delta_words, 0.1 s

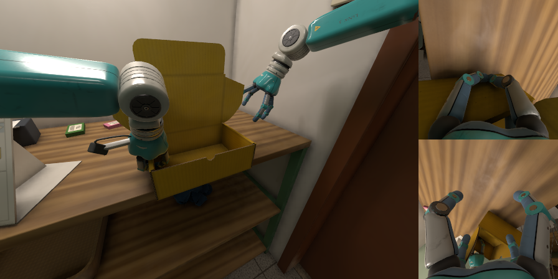R 142 136 483, -44 89 11, 9 16 -98, 110, tips 0 -62 123, 62 0 123, 0 61 123, -61 0 123. L -158 227 303, -27 89 36, -94 -32 10, 9, tips 0 7 123, 9 0 122, 0 -16 123, -23 0 124. Base. Head -16 28. Camera 1103, 0 46 89, 100 0 0

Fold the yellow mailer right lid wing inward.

R right 7 near 23 tipnear 2 cw 8 tipright 2 open 1t500500500i501500499m500501500r500500500 L left 2 down 19 near 2 tipaway 1 tipleft 1 close 9t501494497i494500497m500508497r511500496 B500500500
